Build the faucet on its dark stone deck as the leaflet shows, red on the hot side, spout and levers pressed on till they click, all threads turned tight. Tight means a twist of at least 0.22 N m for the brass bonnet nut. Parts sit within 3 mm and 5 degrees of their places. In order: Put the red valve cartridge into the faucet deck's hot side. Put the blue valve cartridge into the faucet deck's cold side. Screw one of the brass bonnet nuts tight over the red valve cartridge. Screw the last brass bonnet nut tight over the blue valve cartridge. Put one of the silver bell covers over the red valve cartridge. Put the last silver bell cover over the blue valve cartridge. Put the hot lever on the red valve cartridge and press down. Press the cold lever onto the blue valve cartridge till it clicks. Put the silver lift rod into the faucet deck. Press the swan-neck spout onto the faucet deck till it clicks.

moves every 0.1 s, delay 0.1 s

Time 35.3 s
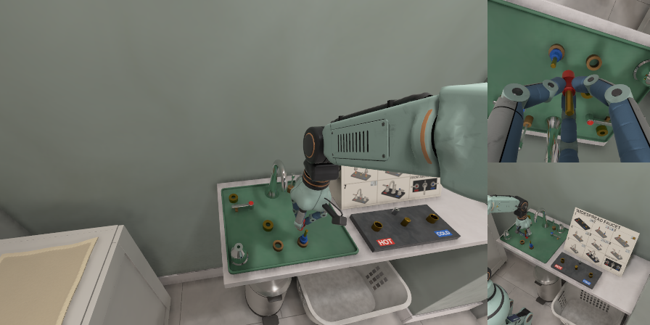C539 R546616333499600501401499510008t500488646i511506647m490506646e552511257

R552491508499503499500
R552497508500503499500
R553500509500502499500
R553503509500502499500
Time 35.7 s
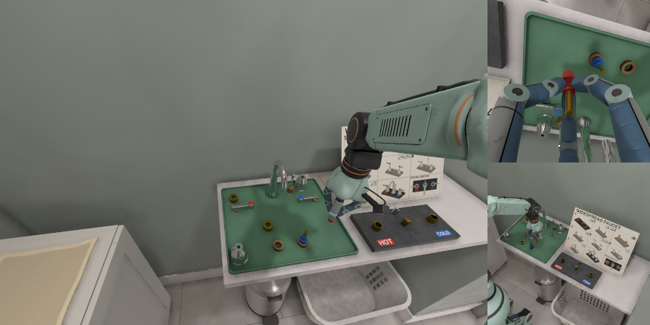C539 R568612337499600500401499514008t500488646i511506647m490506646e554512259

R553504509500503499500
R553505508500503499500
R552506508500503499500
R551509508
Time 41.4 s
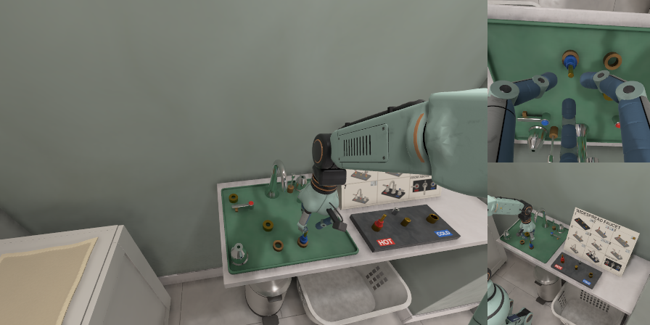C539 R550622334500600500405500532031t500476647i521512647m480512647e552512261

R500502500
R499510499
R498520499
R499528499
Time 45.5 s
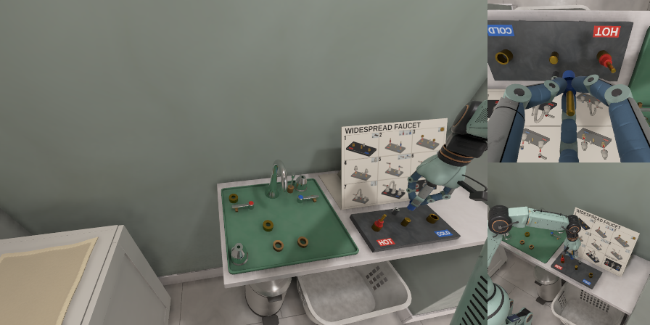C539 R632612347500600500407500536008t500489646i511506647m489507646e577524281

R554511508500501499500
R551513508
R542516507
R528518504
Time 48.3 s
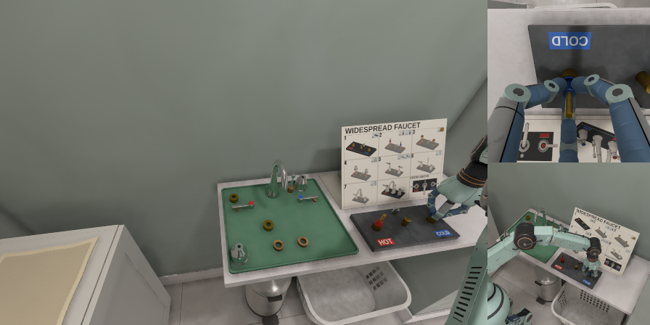C539 R662635352501600500407501537008t500489646i511506645m489506645e601546294

R499501500t500499500i501500500m499500500
R499501500500500501500t500497500i502501500m498501500
R500500500t500495500i504502500m496502500
R500497500t500483500i515509500m485509500
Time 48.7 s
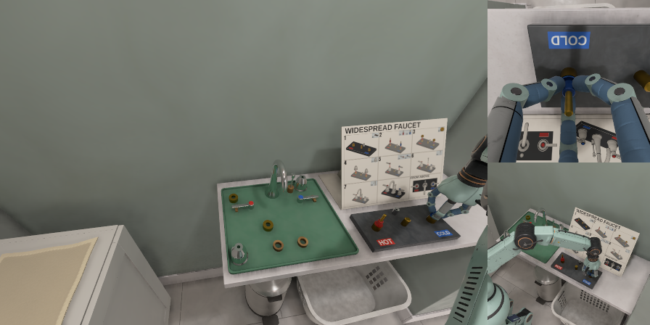C539 R661635351500600500407500537013t500486646i513507646m487507646e601546294

R500484500t500482500i515509500m485510500
R500471500t500487500i511507500m489507500
R498467499t500496500m496503500
R494470499
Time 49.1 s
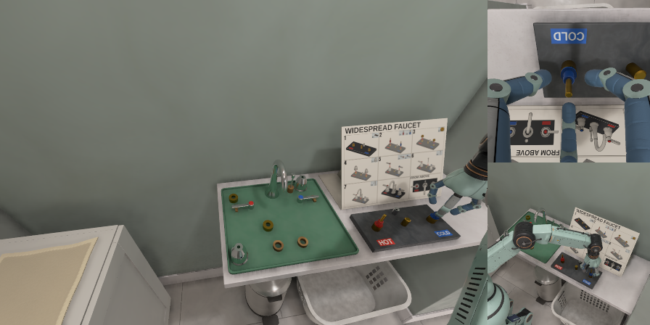C539 R661626351500600500407500537046t500469646i526515646m473516646e600544293

R481475498500499500500i500500501
R467478496500498500500
R456483493500498500500
R449486493500498500500
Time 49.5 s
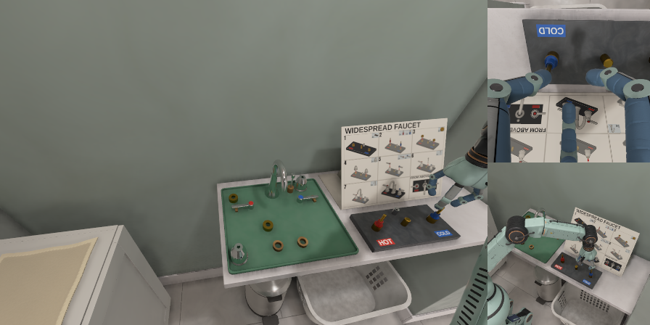C539 R651616350500600501407500536046t500469646i527515647m473516646e593536289

R447488492499497500500
R447488492499497501500
R447488493500497501500
R447489493500497501500
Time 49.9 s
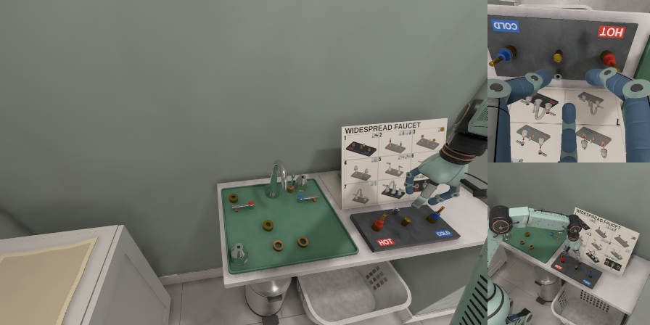C539 R628610346501600500405501532046t500469646i527515647m473516646e578524281

R447489492499497501500
R447489492499497501500
R447488492
R447488492500498501500
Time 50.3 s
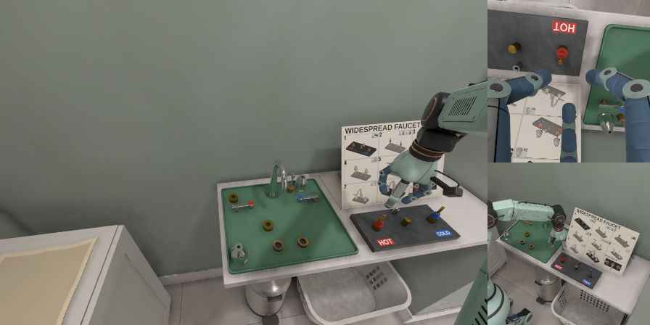C539 R604605343501600500404501528046t500469646i527515647m473516646e565517272

R447489493500497501500
R447489493500497501500
R447489493499497501500
R447489493499497501500
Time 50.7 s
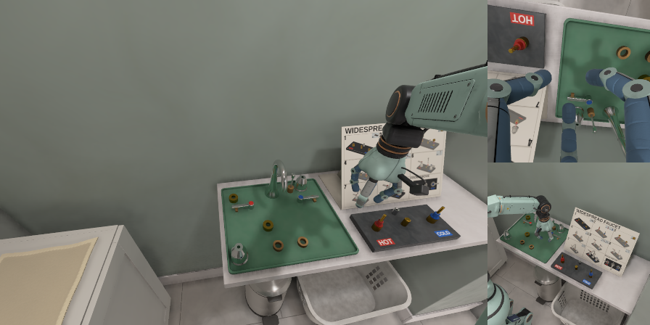C539 R581600340501600500403501524046t500469646i527515647m473516646e556513261

R448490494500497501500
R446491496500497501500
R446494500500497501500
R445499505500497501500
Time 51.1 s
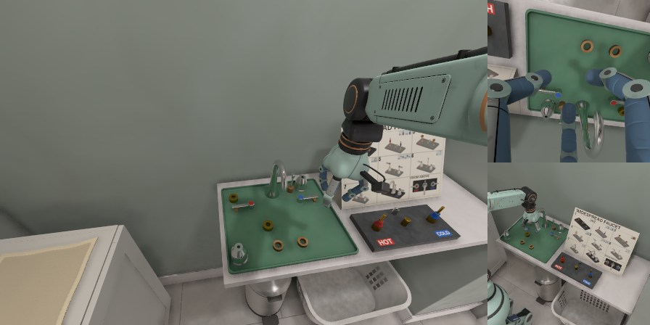C539 R557596337501600500402501519046t500469646i527515647m473516646e553511254

R447504511500497501500
R448509516500497501500
R451514521500498501500
R454518526500498501500
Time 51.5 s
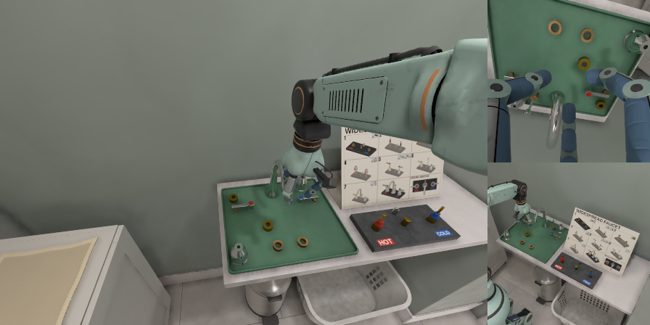C539 R534599342501600500401501515046t500469646i527515647m473516646e551512258

R458522530500497501500
R461525532500497501500
R463527534500498501500
R464527535500498501500
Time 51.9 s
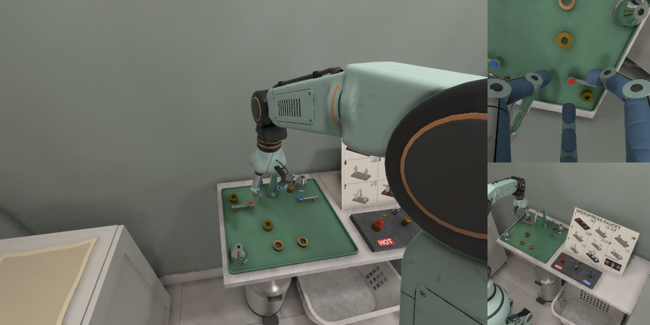C539 R517608354501600500401501511046t500469646i527515647m473516646e544518274

R464527535501497501500
R464528535501497501500
R465530534
R469530531501499500500
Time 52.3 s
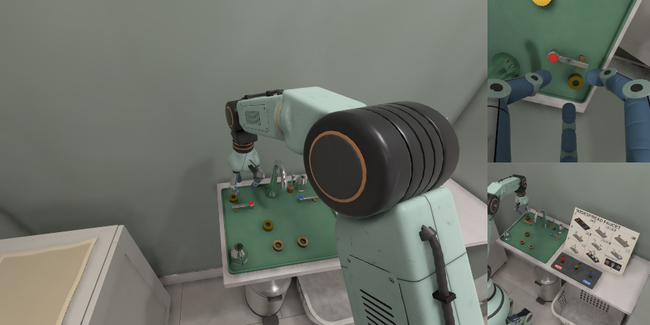C539 R501620369500600499400500508046t500469646i527515647m473516646e535530291

R477529523
R486525514
R494515507
R499505503
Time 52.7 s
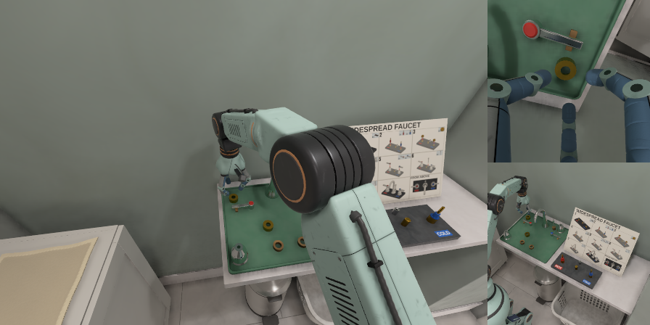C539 R492631377501600500400501507046t500469646i527515647m473516646e528542301

hold
hold
R502509501
R503518502
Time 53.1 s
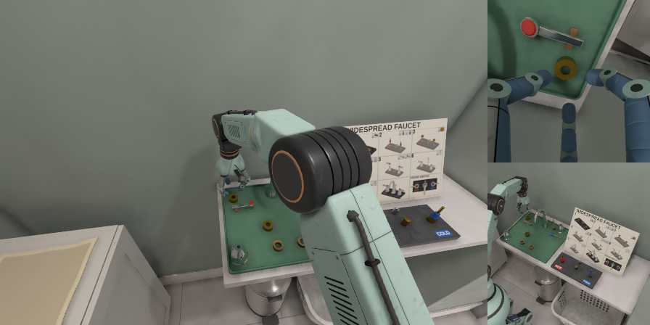C539 R492632378500600500400500507046t500469646i527515647m473516646e527543302

R503524501
R502525501
R501522500
R501516500
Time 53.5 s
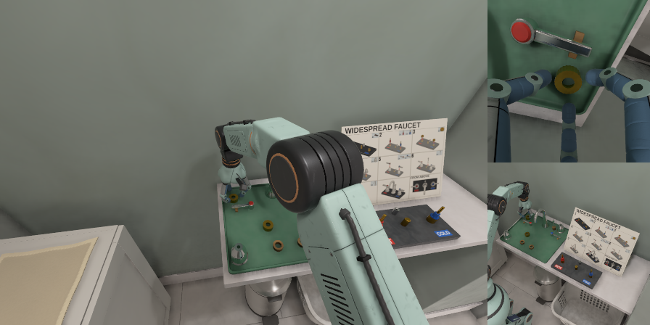C539 R493642378500600500400500507046t500469646i527515647m473516646e527546304

R500509500
R500503500
hold
hold
Rt500505500i495497499m508495500
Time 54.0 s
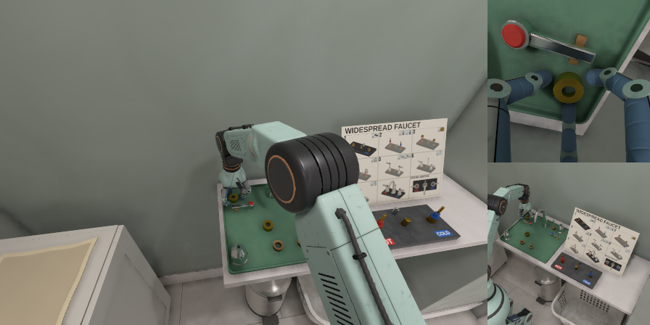C539 R493645378500600500400500507046t500469646i527515647m473516646e526548305

hold
Rm503498500
Rt500505500i496498500m503498500
Rt500501500i500501500m500500501
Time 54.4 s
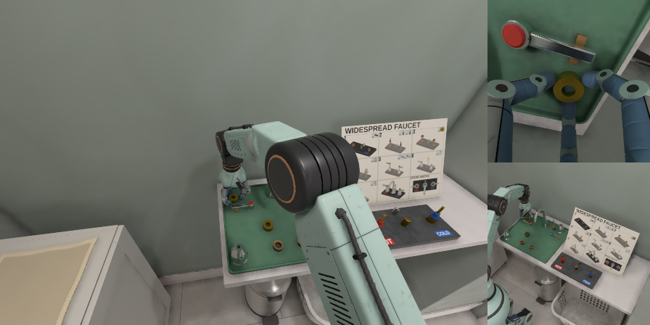C539 R493645378500600500400500507035t500474646i522513646m479512646e526548305

Rt500511496i486492494m515492494
Rt500524487i470483480m531482479
Rt500535477i459476464m542476462
R500495499i460477465m540477463
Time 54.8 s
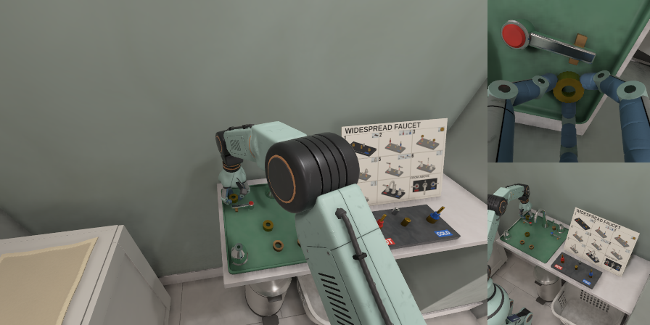C539 R493645378500600500400500507028t500478645i519511645m482510646e526548305

R501486499t500534478m540477463
R506478493500498500500t500535476i458476461m542476459
R513475483500496500500t500536475i457475459m543475457
R521476472500494500500t500537473i456474456m544474454
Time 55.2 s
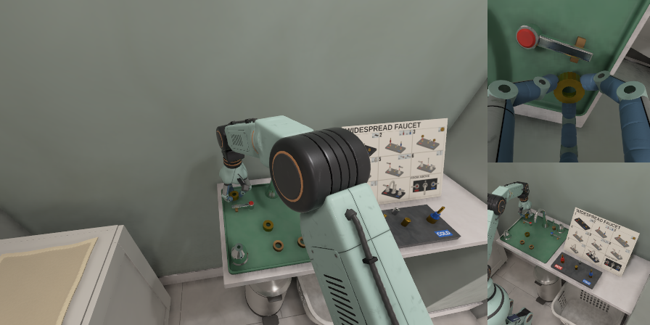C539 R495638376500600500400500505027t500479644i519512645m482511645e528544303

R527478465500492500500m544474453
R530480462499491500500
R530481460499491500500
R531482461499491500500
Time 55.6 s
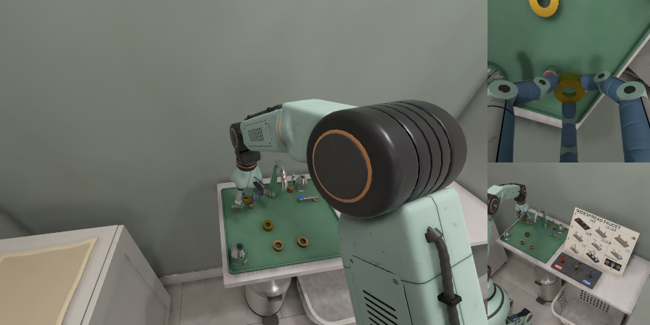C539 R507629361500600501400500493026t500479644i519512645m482511645e536529290

R534482462499491499500
R537483465499492499500
R540484468499492500500
R543486474499491500500
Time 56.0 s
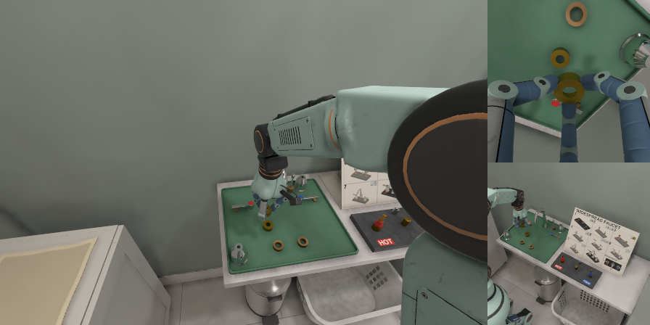C539 R522622345500600501402500480026t500479644i519512645m482511645e545518274

R548487480499491499500
R550490486500491499500
R552492492500491499500
R553494498499491499500
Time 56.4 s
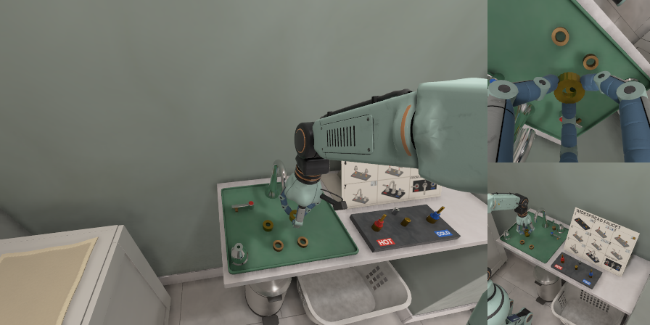C539 R543617336499600501406500467026t500479644i519512645m482511645e551512261

R553496503499491499500
R554498506500491499500
R554498508500490499500
R554498509500490499500
